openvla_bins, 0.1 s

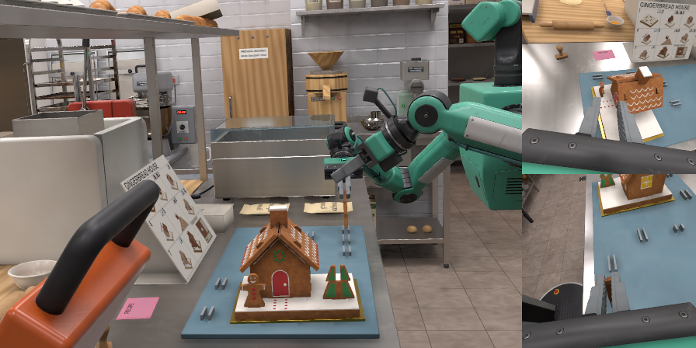R 238 55 1918, -4 75 -66, -99 4 10, 8. L 156 0 1307, -71 54 46, 43 -19 88, 24. Base. Camera 582, -5 -98 -19

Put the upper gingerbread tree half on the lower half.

127 117 119 128 128 128 0 128 128 128 128 128 128 56 128 128 128
